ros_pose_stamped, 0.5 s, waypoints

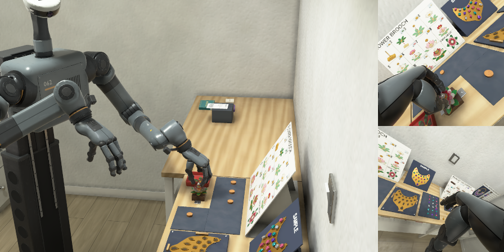R 540 -239 357, 0 0 -100, 100 0 0, 96, tips 17 -13 122, 29 106 123, 6 107 125, -18 107 121. L 547 243 68, -1 -1 -100, -95 -30 2, 19, tips 17 -29 124, 25 -65 125, 6 -65 125, -13 -41 67. Base. Camera 1413 -1120 967, -51 77 -38, 84 55 -2
right_pose: {position: {x: 0.5396, y: -0.2390, z: 0.3568}, orientation: {x: -0.707, y: -0.707, z: 0.000, w: 0.000}}
right_gripper: {position: 0.0960}
right_thumb: {thumb_x: 0.0168, thumb_y: -0.0127, thumb_z: 0.1219}
right_index: {index_x: 0.0291, index_y: 0.1060, index_z: 0.1235}
right_middle: {middle_x: 0.0056, middle_y: 0.1070, middle_z: 0.1246}
right_ring: {ring_x: -0.0180, ring_y: 0.1068, ring_z: 0.1211}
left_pose: {position: {x: 0.5474, y: 0.2426, z: 0.0684}, orientation: {x: 0.806, y: -0.592, z: -0.003, w: 0.007}}
left_gripper: {position: 0.0189}
left_thumb: {thumb_x: 0.0171, thumb_y: -0.0292, thumb_z: 0.1236}
left_index: {index_x: 0.0251, index_y: -0.0645, index_z: 0.1249}
left_middle: {middle_x: 0.0056, middle_y: -0.0646, middle_z: 0.1250}
left_ring: {ring_x: -0.0131, ring_y: -0.0406, ring_z: 0.0665}
base: {forward: 0.0000, left: 0.0000, turn_left: 0.000}

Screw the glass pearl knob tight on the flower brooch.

right_pose: {position: {x: 0.5399, y: -0.2389, z: 0.3565}, orientation: {x: -0.707, y: -0.707, z: 0.000, w: 0.000}}
left_pose: {position: {x: 0.5529, y: 0.2464, z: 0.0686}, orientation: {x: 0.998, y: -0.067, z: -0.006, w: -0.003}}
left_gripper: {position: 0.0188}
left_thumb: {thumb_x: 0.0170, thumb_y: -0.0293, thumb_z: 0.1236}
left_index: {index_x: 0.0255, index_y: -0.0651, index_z: 0.1250}
left_ring: {ring_x: -0.0133, ring_y: -0.0405, ring_z: 0.0660}
base: {forward: 0.0000, left: 0.0002, turn_left: 0.000}
